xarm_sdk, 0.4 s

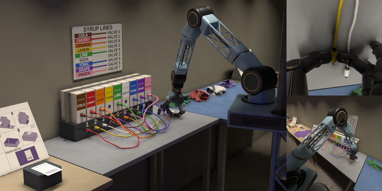R 622 -431 8, 15 -13 -98, 95 -25 18, 8, tips 0 -17 157, 30 94 176, 0 14 159, -30 94 176. Base. Camera -77 2043 781, 34 -91 -24, -94 -35 0
arm.set_servo_cartesian([622.3, -431.4, 8.4, 169.8, 4.8, 74.2])
arm.set_gripper_position(47)
arm.move_thumb(0.0, -17.4, 157.3)
arm.move_index(30.3, 94.1, 175.9)
arm.move_middle(0.0, 14.4, 159.5)
arm.move_ring(-30.3, 94.2, 176.1)
base.move(0.0, 0.0, 0.0)

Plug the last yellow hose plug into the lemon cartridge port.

arm.set_servo_cartesian([622.3, -431.5, 9.2, 169.8, 4.9, 74.2])
arm.set_gripper_position(68)
arm.move_thumb(0.0, -19.9, 157.2)
arm.move_index(30.3, 95.1, 176.6)
arm.move_middle(0.0, 15.4, 159.4)
arm.move_ring(-30.3, 94.3, 176.0)
